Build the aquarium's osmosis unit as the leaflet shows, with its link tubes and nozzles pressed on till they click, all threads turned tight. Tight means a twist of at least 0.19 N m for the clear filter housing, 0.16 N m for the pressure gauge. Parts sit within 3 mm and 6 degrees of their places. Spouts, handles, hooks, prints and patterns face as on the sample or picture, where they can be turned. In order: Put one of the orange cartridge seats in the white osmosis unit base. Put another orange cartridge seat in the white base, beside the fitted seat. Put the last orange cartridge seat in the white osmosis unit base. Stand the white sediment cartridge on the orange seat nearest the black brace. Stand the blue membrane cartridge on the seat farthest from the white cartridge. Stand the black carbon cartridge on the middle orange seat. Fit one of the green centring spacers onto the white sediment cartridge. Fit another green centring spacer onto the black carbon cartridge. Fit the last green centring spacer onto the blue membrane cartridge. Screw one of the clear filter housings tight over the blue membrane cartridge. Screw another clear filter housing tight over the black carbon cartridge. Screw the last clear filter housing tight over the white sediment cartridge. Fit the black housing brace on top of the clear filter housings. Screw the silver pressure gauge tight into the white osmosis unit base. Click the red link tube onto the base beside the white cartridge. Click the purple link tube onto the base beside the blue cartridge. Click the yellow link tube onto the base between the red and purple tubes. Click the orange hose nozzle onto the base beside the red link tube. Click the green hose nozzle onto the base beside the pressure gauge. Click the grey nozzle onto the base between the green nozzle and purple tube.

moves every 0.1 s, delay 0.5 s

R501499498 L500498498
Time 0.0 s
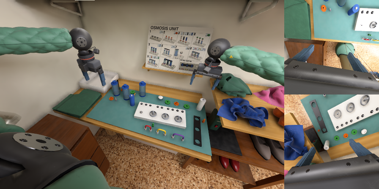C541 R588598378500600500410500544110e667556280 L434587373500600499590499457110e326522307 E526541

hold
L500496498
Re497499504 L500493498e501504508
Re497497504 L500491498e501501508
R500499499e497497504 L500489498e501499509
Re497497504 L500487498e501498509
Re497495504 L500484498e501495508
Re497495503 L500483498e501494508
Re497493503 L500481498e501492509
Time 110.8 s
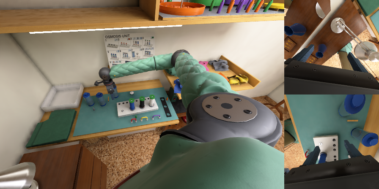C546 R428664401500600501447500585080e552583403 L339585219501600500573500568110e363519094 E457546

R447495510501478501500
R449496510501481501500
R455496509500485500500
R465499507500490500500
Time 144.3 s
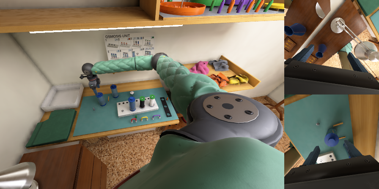C546 R405664411500600500488500599080e530589402 L340584219501600500573499568110e363519094 E457546

R502506500
R502514500
R501522499499499500500
R501526499
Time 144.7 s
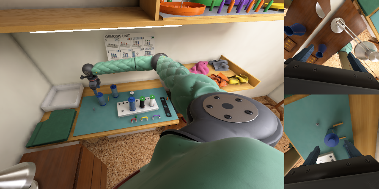C546 R405664411500600500488500599080e530589402 L340585219501600500573499568110e363519094 E457546

R502525500500500500500
R502522500
R502514500
R502508500
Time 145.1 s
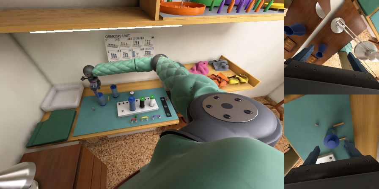C546 R405670411500600500487500599080e529592401 L340584219501600500573499568110e363519094 E457546

R501504500
R501502500
hold
hold
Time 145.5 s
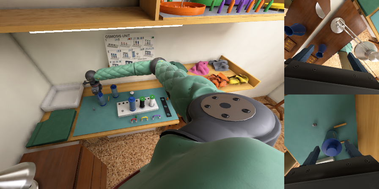C546 R405680411500600500487501599080e528596399 L340585219501600500573499568110e363519094 E457546

R501499500500500500471
hold
hold
hold
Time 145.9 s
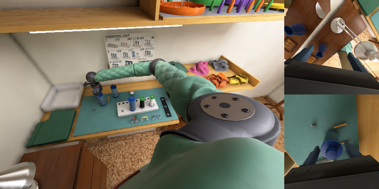C546 R405682411500600500487500599080e528597399 L340584219501600500573499568110e363519094 E457546

hold
hold
hold
hold
R503488499500500500490
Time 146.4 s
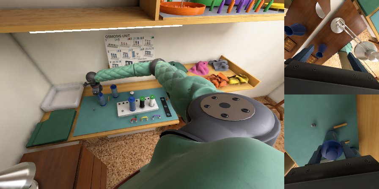C546 R405682411500600500487500599059e528597399 L340584219501600500573499568110e363519094 E457546

R505476499
R511463499500498500500
R521455498500494500500
R532455495500484500500e527476508
R541463494500474500500
R546469494499466500500
R549472493499460500500
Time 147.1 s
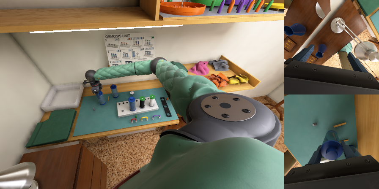C546 R407673411500600500486500599059e531593400 L340585219501600500573499568110e364519094 E457546

R550473493500455500500
R550474493500453499500
R549474493500451499500
R550473493500448500500e541478495
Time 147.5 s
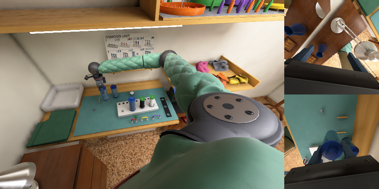C546 R422657409500600500453500588059e548583404 L340585219501600500573499568110e363519094 E457546

R549474493499449500500
R550472493500448499500
R550473493500450499500
R551473493500451499500
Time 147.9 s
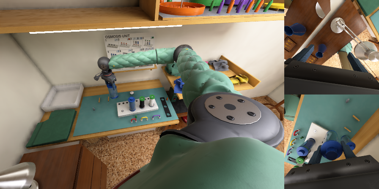C546 R443646405500600501407499537059e569574403 L339585219501600500573499568110e363519094 E457546

R550474493500455500500
R550475493500458500500
R549482493500465499500
R548491493500472499500
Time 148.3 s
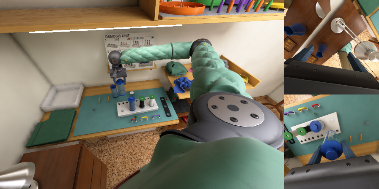C546 R463634403500600501407500463059e589566398 L339584219501600500573499568110e362519094 E457546

R543507493500481499500
R534522494500490500500
R521532497
R510533498
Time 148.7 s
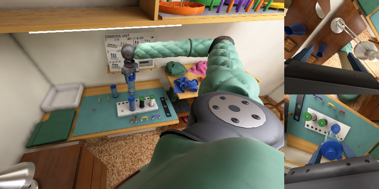C546 R486624399499600501449501414059e610560389 L339584219501600500573499568110e361520095 E457546

R504526499
R502514499
R501506499500500500500
R501502498
